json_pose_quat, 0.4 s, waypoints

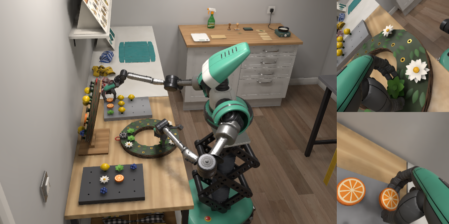R 710 -450 48, 0 0 -100, 97 -26 0, 43, tips 14 16 125, 24 74 126, 6 74 126, -10 40 66, -21 39 59. L 392 66 51, 1 0 -100, 7 100 0, 42, tips 16 -17 124, 24 -74 125, 6 -74 125, -10 -43 56, -22 -42 51. Base. Camera 583 1560 1271, -12 -82 -56, -99 13 2
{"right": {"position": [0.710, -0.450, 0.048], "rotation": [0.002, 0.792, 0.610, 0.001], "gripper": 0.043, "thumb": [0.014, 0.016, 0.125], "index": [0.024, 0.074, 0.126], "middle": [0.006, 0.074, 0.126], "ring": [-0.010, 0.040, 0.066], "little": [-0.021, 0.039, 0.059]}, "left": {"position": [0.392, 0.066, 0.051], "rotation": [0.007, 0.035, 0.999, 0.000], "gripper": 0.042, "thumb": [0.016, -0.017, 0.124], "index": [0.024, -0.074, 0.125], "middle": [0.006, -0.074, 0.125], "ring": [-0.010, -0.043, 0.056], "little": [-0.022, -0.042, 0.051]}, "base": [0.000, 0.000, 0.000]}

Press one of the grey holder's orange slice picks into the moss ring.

{"right": {"position": [0.710, -0.450, 0.059], "rotation": [0.002, 0.792, 0.610, 0.000], "gripper": 0.027, "thumb": [0.016, 0.027, 0.123], "index": [0.023, 0.070, 0.125], "middle": [0.006, 0.070, 0.124], "ring": [-0.010, 0.040, 0.063], "little": [-0.020, 0.039, 0.056]}, "left": {"position": [0.392, 0.066, 0.067], "rotation": [0.006, 0.035, 0.999, 0.001], "gripper": 0.049, "thumb": [0.016, -0.013, 0.124], "index": [0.024, -0.078, 0.125], "middle": [0.006, -0.078, 0.125], "ring": [-0.010, -0.042, 0.056], "little": [-0.021, -0.042, 0.051]}}
